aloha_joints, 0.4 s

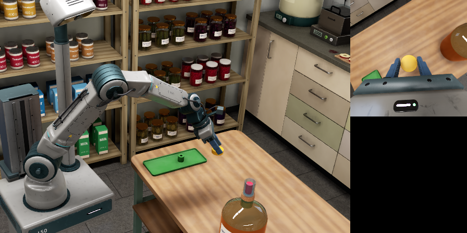R joints -52 32 31 95 -54 34 -119, 271 613 1072, 32 47 -82, 81 -58 -1, 44. Torso joints 554. Base. Camera 1416 -492 2107, -69 53 -50, 58 81 6
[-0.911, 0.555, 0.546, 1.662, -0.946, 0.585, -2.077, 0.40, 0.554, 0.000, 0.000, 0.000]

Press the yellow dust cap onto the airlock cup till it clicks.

[-0.720, 0.529, 0.606, 1.575, -0.814, 0.660, -2.270, 0.23, 0.554, 0.000, 0.000, 0.000]
